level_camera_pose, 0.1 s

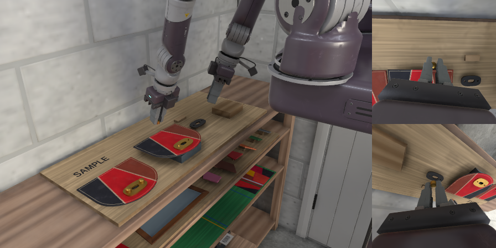R 83 423 1000, -33 94 -1, 2 0 -100, 13. L -96 464 937, -23 94 26, 74 0 67, 14. Base. Camera 539, 0 46 89, 100 1 0
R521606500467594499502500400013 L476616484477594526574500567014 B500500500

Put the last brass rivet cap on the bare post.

R519607496467594498507500400000 L474613477478594528578500562000
